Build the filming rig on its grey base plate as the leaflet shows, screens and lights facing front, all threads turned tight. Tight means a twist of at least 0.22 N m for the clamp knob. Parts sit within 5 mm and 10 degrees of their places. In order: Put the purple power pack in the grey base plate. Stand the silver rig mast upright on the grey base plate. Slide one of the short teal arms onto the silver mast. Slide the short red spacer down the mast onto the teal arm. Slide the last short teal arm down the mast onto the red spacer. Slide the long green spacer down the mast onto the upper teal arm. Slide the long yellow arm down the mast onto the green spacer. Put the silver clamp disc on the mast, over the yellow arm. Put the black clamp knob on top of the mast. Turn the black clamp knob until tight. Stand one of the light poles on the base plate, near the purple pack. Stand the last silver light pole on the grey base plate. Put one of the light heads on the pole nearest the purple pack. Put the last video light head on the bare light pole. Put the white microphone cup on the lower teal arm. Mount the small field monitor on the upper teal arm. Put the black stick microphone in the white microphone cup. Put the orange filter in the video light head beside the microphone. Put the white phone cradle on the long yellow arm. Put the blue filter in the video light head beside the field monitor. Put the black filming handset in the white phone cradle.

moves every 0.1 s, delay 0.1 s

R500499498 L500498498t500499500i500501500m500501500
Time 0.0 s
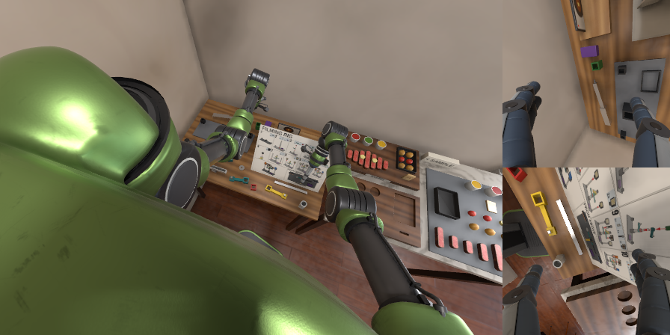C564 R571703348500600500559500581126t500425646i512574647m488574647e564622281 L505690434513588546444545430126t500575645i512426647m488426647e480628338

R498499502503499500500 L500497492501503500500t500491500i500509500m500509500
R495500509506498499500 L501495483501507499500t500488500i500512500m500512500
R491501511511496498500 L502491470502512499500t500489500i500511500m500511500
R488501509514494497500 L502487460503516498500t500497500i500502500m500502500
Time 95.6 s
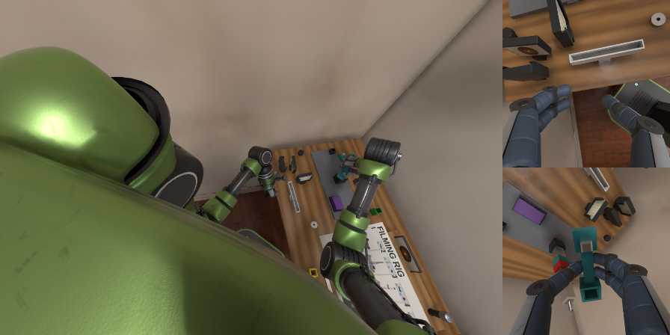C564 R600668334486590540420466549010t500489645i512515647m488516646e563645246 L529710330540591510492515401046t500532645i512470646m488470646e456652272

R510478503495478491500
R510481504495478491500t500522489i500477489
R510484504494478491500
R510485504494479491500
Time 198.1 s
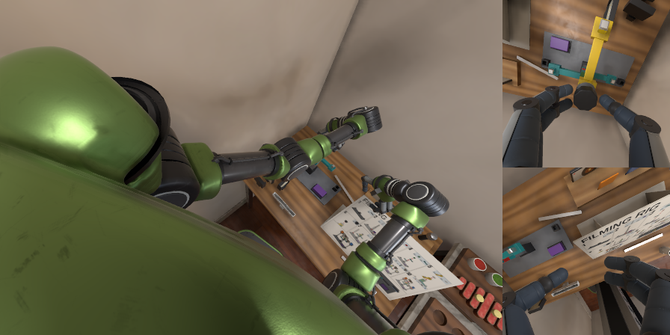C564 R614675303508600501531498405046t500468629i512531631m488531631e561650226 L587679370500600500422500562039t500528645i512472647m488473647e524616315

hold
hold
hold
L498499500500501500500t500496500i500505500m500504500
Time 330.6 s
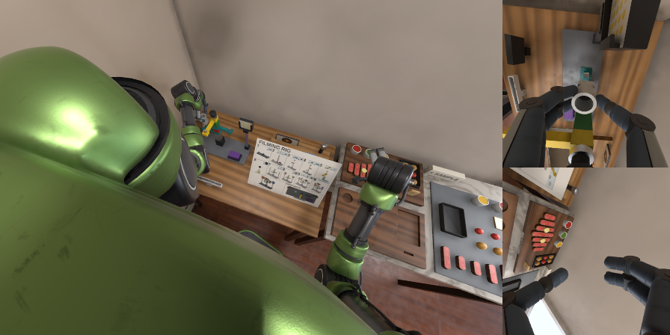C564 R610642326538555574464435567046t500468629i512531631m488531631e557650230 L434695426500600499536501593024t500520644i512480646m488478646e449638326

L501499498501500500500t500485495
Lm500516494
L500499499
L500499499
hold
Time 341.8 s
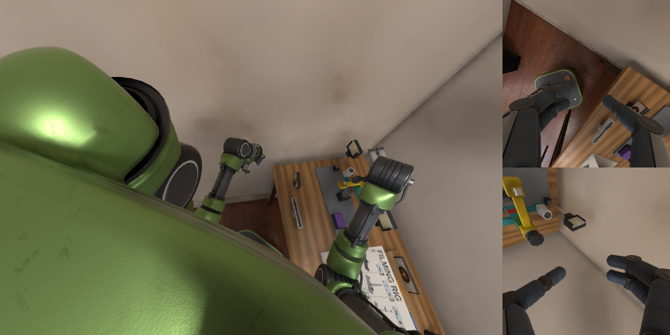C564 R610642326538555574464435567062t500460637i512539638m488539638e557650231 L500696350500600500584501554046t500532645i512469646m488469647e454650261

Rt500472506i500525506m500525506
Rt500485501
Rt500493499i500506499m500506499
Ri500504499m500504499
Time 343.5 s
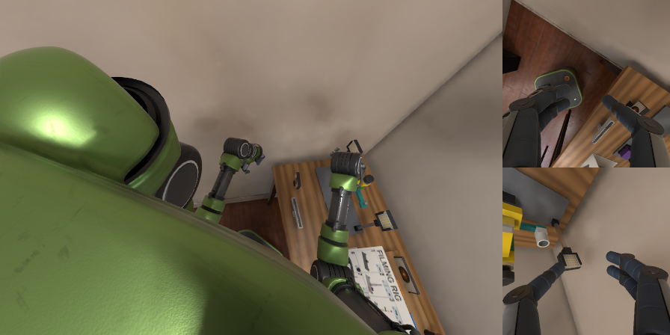C564 R594670344519571568425466557058t500461646i512536647m488536647e554650235 L500696350500600500584501554046t500532645i512469646m488469647e454650261

R472549507488480493500i500498500
R472548504489480493500t500509498i500493499m500493499
R471549501489480493500t500501500i500499500m500499500
R471550498489480493500t500501500
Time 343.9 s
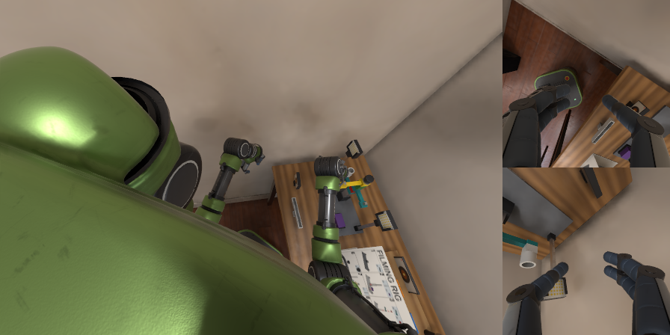C564 R584687346510579560411480541048t500467645i512532646m488532646e553650235 L500696350500600500584501554046t500532645i512469646m488469647e454650261

R472552496489480493500m500502500
R472554494489480493500
R473554492489481494500
R474553490490482494500
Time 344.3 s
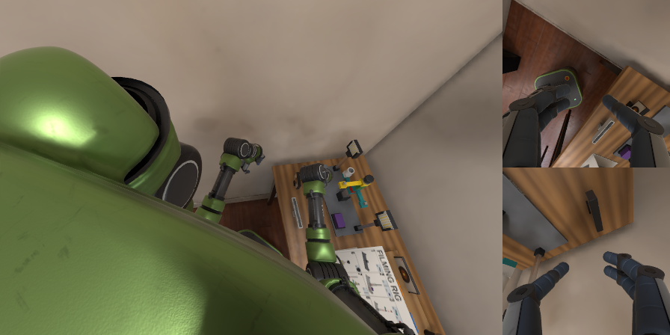C564 R575704346505585552403491523050t500466645i512533647m488533647e551650235 L500696350500600500584500554046t500532645i512469646m488469647e454650261

R478545491492484495500
R482535491494487496500
R488523493496491498500
R493513495497495499500
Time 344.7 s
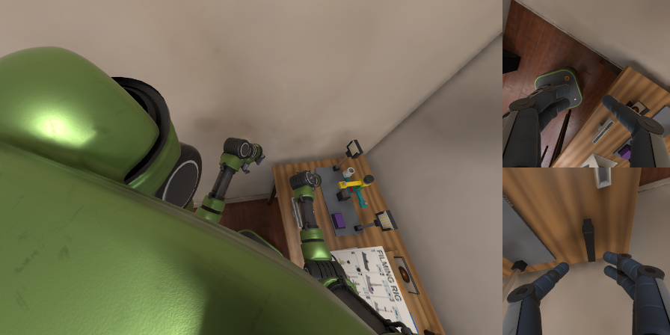C564 R567721342501591542400500503050t500466645i512533647m488533646e550649235 L500696350500600500584501554046t500532645i512469646m488469647e454650261

R497506498
hold
R500500499
hold
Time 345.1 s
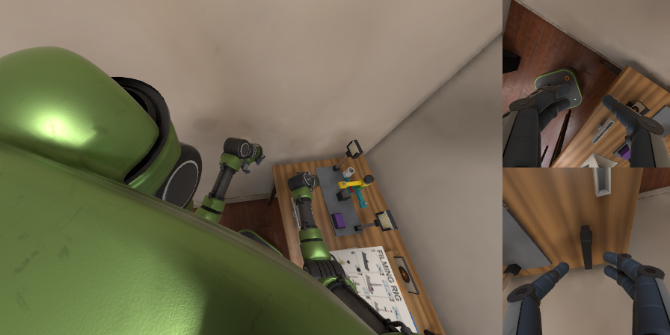C564 R566724342500592540400500500050t500466645i512533647m488533646e549649236 L500696350500600500584501554046t500532645i512469646m488469647e454650261

hold
hold
hold
R501499499
R501499498
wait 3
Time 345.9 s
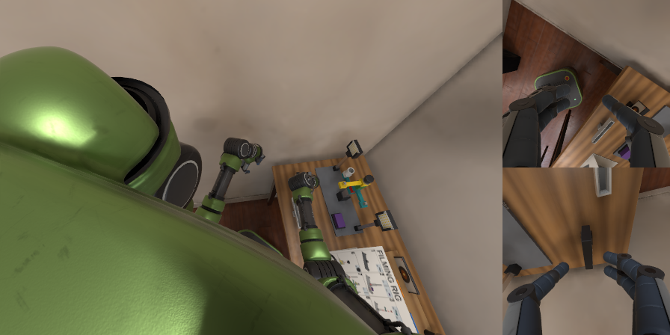C564 R566724342500591540400500500050t500466645i512533647m488533646e550649236 L500696350500600500584501554046t500532645i512469646m488469647e454650261

R499511504500501500500t500505500i500495500m500495500
R497523510501502500500
R497529513t500505500i500495500
R497528512t500505500i500495500m500495500
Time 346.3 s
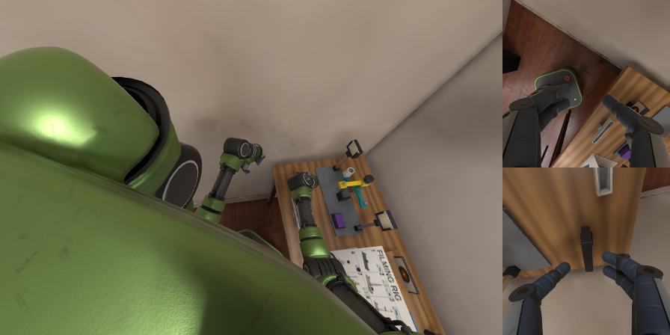C564 R566727343500591541400500501044t500469646i512530647m488531647e549649239 L500696350500600500584500554046t500532645i512469646m488469647e454650261

R498522509500501500500t500505500i500495500m500495500
R499516506t500505500i500495500m500495500
R500509503t500505500i500495500m500495500
R500505501t500505500i500495500m500495500
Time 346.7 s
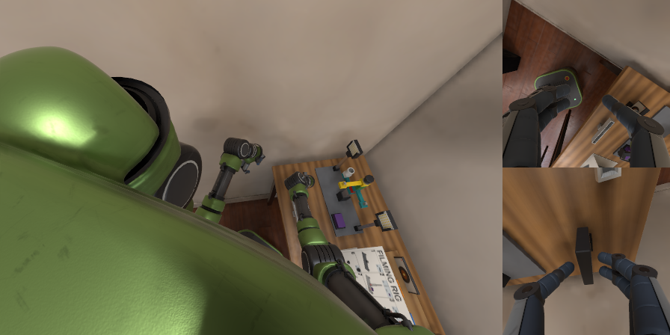C564 R565735347501591541400500502035t500474646i512525647m488526646e549646247 L500697350500600500584501554046t500532645i512469646m488469647e454650261

R500502500t500505500i500495500m500495500
Rt500505500i500495500m500495500
Rt500505500i500495500m500495500
Rt500505500i500495500m500495500
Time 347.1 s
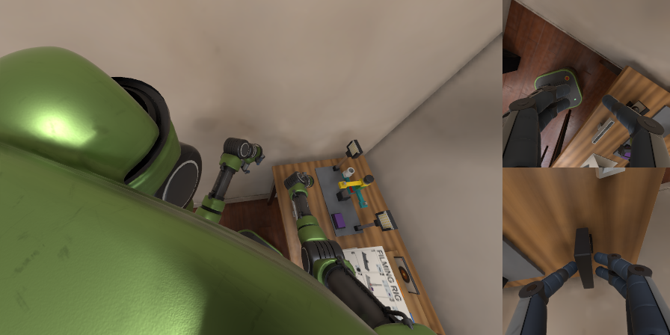C564 R565737348501591541400500502023t500480646i512520647m488521646e549645249 L500696350500600500584500554046t500532645i512469646m488469647e454650261

Rt500505500i500495500m500495500
Rt500501500i500495500m500495500
Rt500505498i500496499m500497499
Rt500515493i500489495m500490496
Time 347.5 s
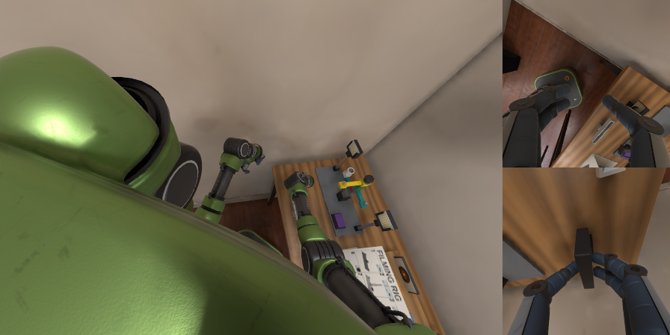C564 R565737348501591541400500502015t500483646i512515647m488516647e549645249 L500696350500600500584501554046t500532645i512469646m488469647e454650261

Rt500525487i500483491m500484492
Rt500526486i500480490m500481491
Ri500480491
Rt500523488
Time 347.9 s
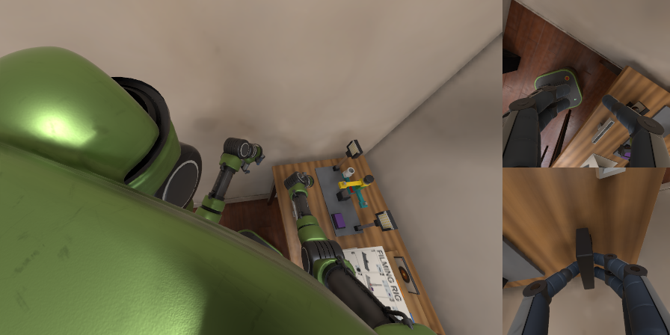C564 R565737347501591541400500502012t500486644i512515646m488515646e549645249 L500696350500600500584501554046t500532645i512469646m488469647e454650261

Rm500480491
R500498499
R500491499
R500484498
R501474495
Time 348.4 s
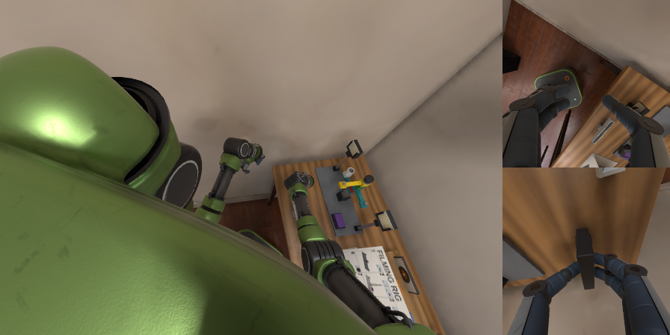C564 R565737348501591541400500502012t500486644i512515646m488515646e549645249 L500696350500600500584500554046t500532645i512469646m488469647e454650261

R502466491
R504459483
R506456475
R508453465
